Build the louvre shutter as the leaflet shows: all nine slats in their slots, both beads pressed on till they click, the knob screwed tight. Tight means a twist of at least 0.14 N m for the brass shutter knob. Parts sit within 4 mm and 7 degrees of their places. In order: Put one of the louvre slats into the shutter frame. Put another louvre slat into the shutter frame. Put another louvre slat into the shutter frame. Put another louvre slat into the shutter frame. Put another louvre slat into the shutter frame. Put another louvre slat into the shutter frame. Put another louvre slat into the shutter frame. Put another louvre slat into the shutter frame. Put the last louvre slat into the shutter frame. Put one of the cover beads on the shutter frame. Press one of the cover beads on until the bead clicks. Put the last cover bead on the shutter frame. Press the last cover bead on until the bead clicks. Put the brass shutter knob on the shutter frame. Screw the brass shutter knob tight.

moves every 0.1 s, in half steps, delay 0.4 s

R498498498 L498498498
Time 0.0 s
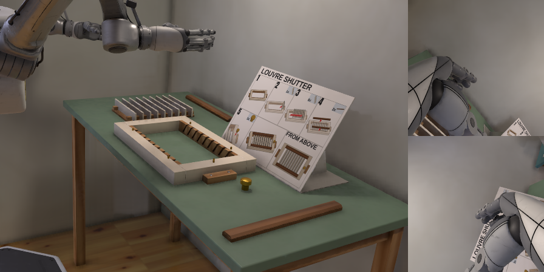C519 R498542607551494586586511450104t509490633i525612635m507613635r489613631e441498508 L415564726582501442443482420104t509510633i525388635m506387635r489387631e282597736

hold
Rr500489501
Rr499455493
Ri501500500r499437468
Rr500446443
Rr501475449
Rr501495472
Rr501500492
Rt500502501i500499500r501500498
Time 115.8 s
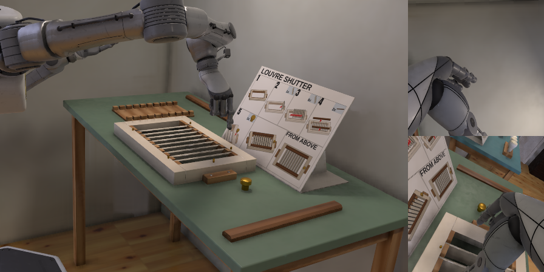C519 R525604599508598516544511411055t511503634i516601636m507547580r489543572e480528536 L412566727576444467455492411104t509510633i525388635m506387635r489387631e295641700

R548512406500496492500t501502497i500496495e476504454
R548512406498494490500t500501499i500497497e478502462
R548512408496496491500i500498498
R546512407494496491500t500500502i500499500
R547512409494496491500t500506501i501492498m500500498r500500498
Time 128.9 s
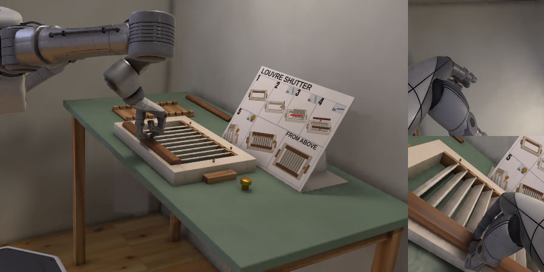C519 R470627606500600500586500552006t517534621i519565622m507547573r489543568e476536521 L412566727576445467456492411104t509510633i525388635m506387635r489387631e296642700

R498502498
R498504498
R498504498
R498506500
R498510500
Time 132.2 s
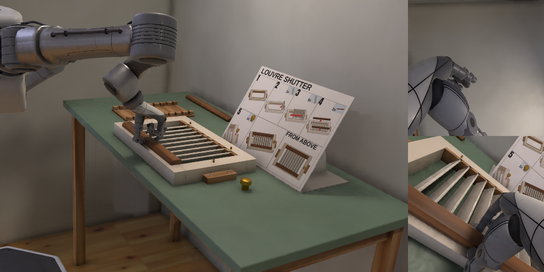C519 R470630606500600500586500552016t516528622i517575624m507547570r489545562e477537522 L412566727576445467456492411104t509510633i525388635m506387635r489387631e296642700

R498496498t500506498i501492497
R498498498t500500499i500500501m500499500r500499500
Rt500499500i500501500
R498494498
R500482498t500499500i500500499
R500464500t500498500i500500499
R506446499500502500500t499494500i499504500m500500503r500499502
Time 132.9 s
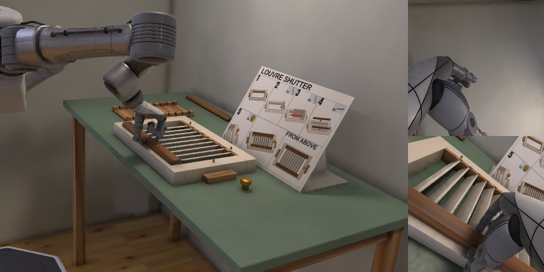C519 R470629606500600500586500552017t516529622i517576624m507548568r489547560e477537522 L412566727576444467456492411104t509510633i525388635m506387635r489387631e296642700

R522436496500504500500t499493500i499505499m500499506r500499506
R543442493500508500500t499494500m500501508r500499507
R565460491500512500500m500500507r500499506
R573478489500512500500m500500506r500499505
R569490490500510500500
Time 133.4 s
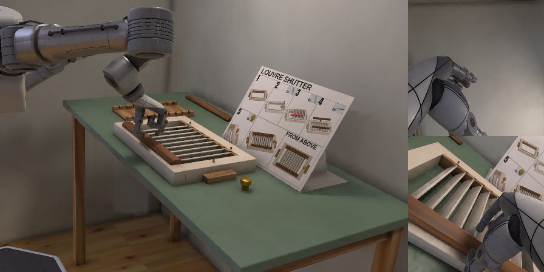C519 R470623606500600500586500551021t516526622i517578624m507547568r489546561e475533519 L412566726576444467456492411104t509510633i525388635m506387635r489387631e296642700

R547496492500506500500
R522496496502504498500m500500501r500500501
R504496497502502498500
R498498498
hold
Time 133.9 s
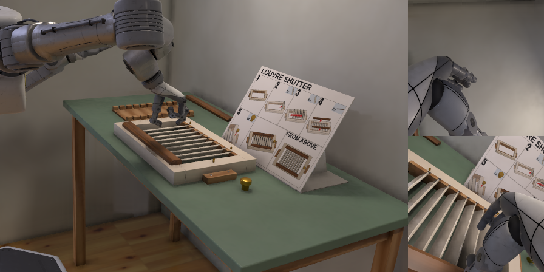C519 R486614604500600500590501543028t515520622i516582623m507547579r489544570e470529513 L412566726576445467456492411104t509510633i525388635m506387635r489387631e296642700

B504502504
B514506514
B528513528
B540519539
B546522545
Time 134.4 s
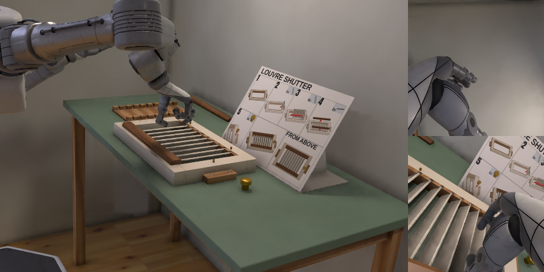C519 R489613603500600500591500542028t515520622i516582623m507547580r489544571e470529512 L412566726576444467456492411104t509510633i525388635m506387635r489387631e296642700

B546521545
B539518539
B527513527
B512506512
hold
